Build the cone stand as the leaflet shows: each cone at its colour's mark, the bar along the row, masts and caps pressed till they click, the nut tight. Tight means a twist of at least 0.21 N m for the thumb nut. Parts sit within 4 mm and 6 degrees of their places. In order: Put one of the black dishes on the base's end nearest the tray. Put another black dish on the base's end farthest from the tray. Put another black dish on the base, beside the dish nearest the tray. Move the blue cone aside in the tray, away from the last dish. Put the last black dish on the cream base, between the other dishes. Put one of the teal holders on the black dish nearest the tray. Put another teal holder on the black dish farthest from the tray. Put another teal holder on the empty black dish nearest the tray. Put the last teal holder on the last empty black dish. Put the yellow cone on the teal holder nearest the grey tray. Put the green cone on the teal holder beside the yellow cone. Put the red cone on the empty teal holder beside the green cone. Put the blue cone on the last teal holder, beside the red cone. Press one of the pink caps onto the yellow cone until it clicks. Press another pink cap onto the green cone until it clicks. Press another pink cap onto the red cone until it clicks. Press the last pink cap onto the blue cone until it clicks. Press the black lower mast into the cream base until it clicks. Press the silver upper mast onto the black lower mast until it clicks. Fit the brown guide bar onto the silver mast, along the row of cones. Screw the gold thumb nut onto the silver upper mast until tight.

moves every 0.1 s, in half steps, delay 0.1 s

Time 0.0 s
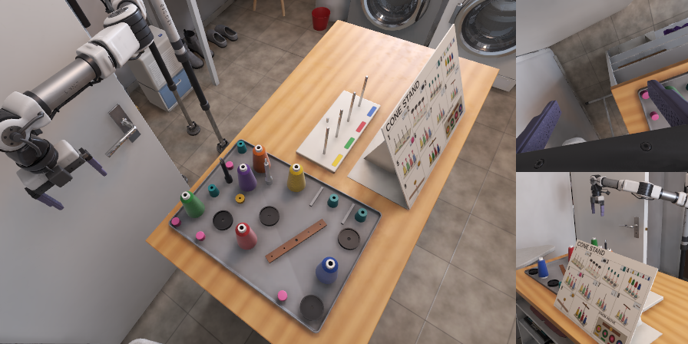C560 R377653331500600500571500571110e411607414

hold
B502502499
B509507497
B518514495
B528520492
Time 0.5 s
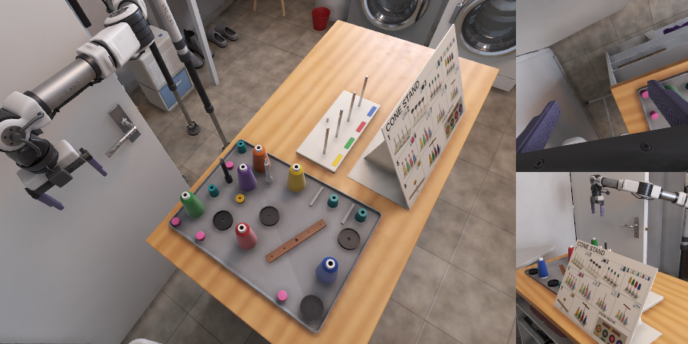C560 R377652331500600500571500570110e412607414

B536527489
B543532487
B548536485
B552539484
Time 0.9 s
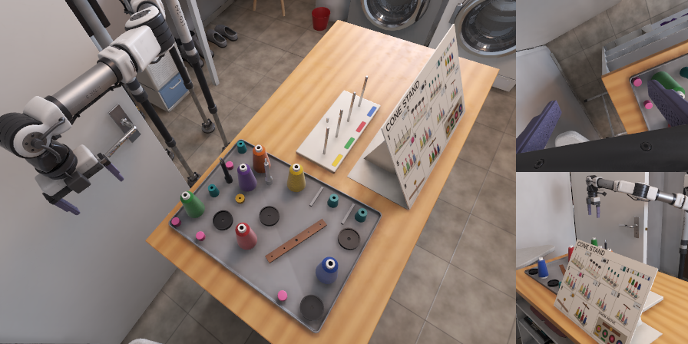C560 R390653327500600500573500568110e426607409

B555541483
B556542483
B555541483
B553539484
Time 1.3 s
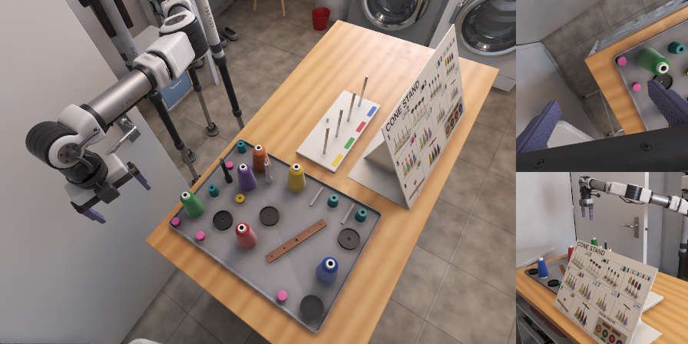C560 R409653320500600500577500564110e447607401

B549536485
B544532487
B537528489
B529522491
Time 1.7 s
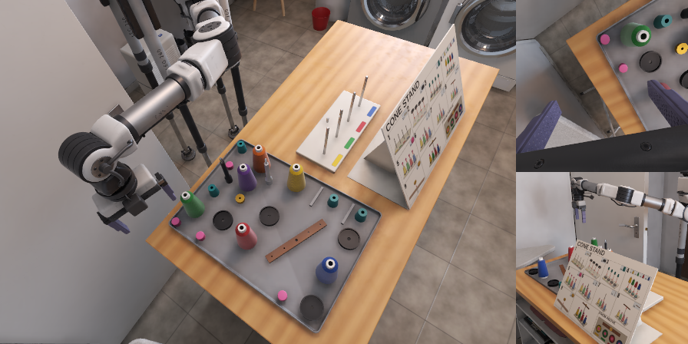C560 R422653314500600500579500561110e466607392

B520515494
B511508497
B507504499
B514505500
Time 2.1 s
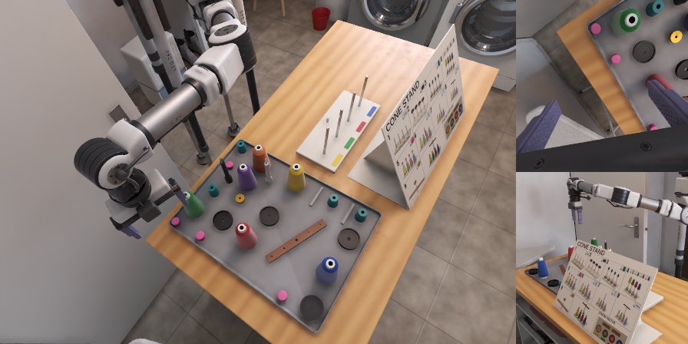C560 R430653311500600500580500560110e475607388

B525508500
B531509500
B524507500
hold
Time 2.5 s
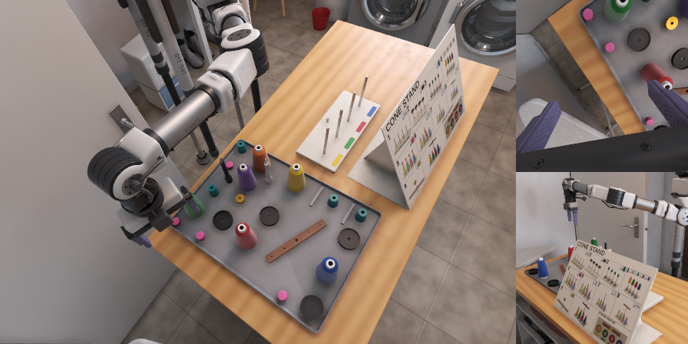C560 R438653304500600500580500560110e482607383

hold
hold
hold
hold
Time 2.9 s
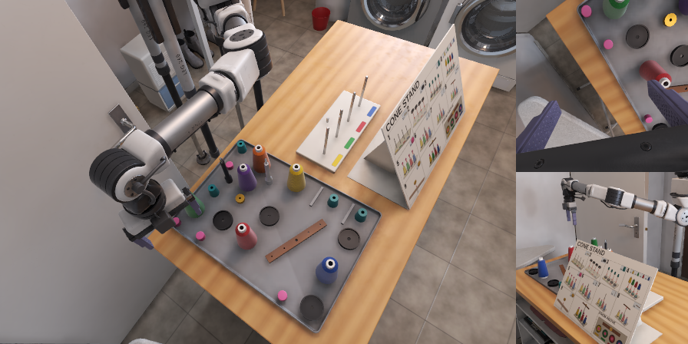C560 R438652304500600500580500560110e484607381

hold
hold
hold
hold
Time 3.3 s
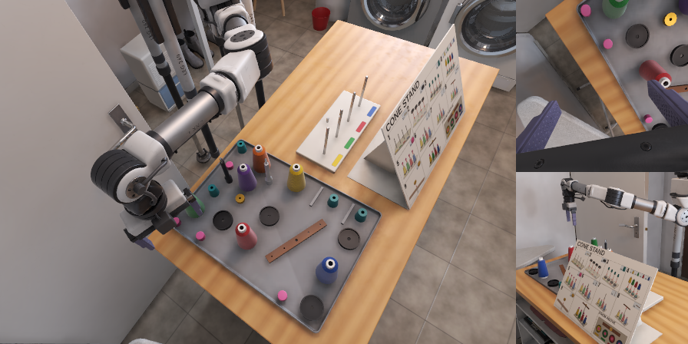C560 R438653304500600500580500560110e484607381

R509504505501500502500
R520506512505500503493
R542514522512500508500
R558520532516502513481
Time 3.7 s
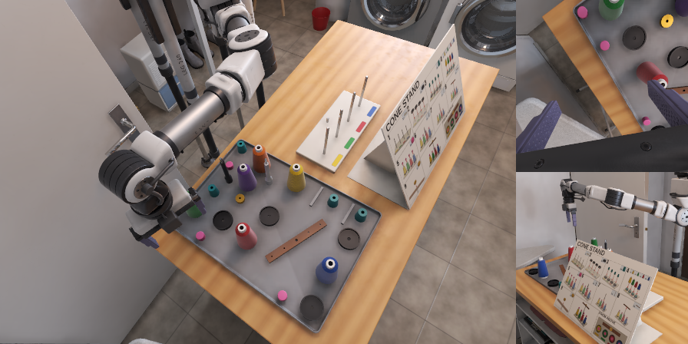C560 R440653305499600502580500560110e486607382

R576528541519502513500
R582534546521502516471
R584538548521502516500
R582542546521502516491
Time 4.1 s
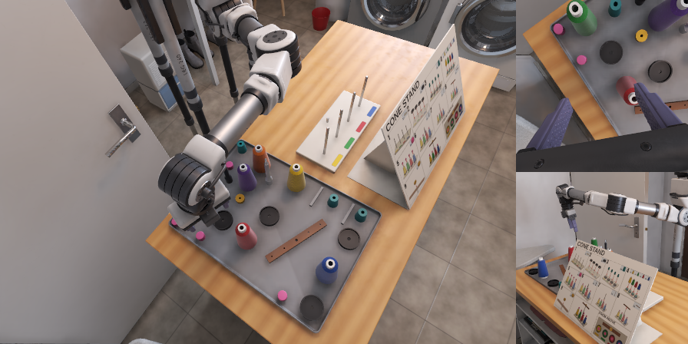C560 R455658313489598514581500559079e500612386

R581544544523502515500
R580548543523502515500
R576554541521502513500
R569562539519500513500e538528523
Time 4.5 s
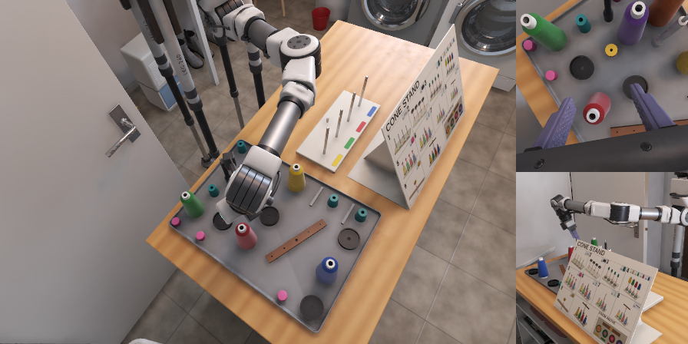C560 R471668322479593529582501558070e512620391

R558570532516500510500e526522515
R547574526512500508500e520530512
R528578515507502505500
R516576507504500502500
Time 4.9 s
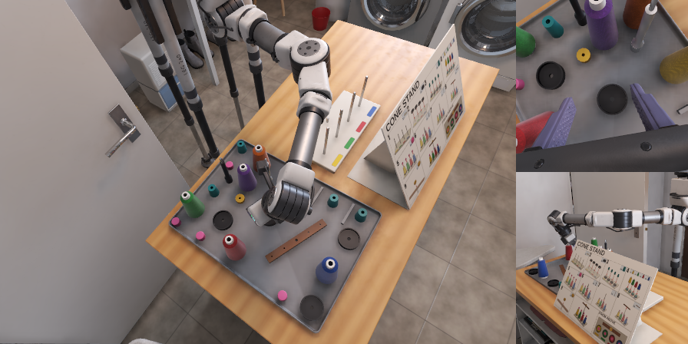C560 R485683330471587540582501558070e519626395

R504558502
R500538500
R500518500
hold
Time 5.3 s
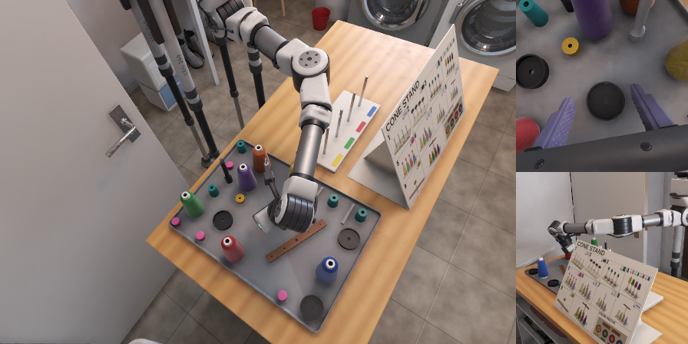C560 R485694330471586541582500558070e519633395

hold
hold
R498508501
R498518501
R498530501500502500500
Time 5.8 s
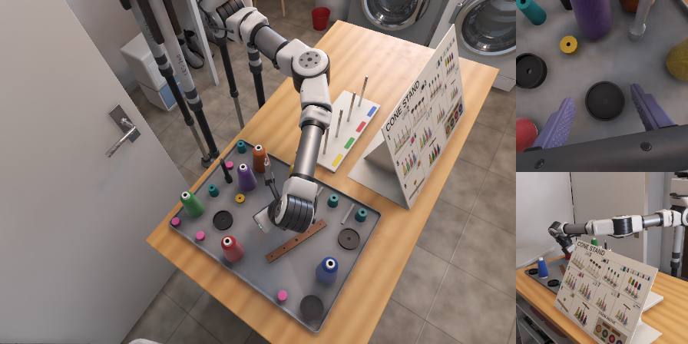C560 R486696331471586541582500558070e519634395

R499536498
R499532498
R500522500500500500460
R501510502500500500460
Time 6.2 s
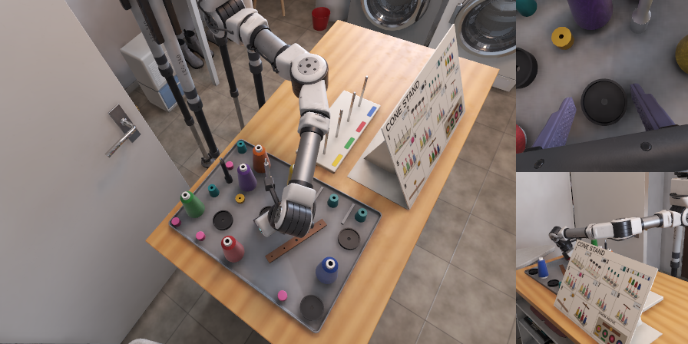C560 R485702330471586541582500557070e518637394

R500506500500500500460
R500502500
R500500500500500500460
R500500500500500500490
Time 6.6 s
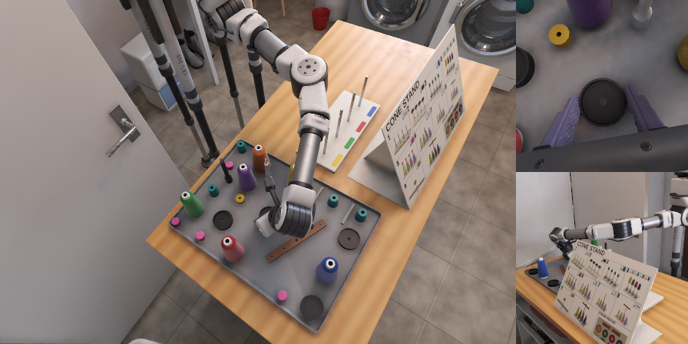C560 R485703331471586541582500557057e518638394

R500500500500500500490
R500500500500500500490
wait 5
R500488500
R501474502
R511452504500502500500
R524434506500506500500
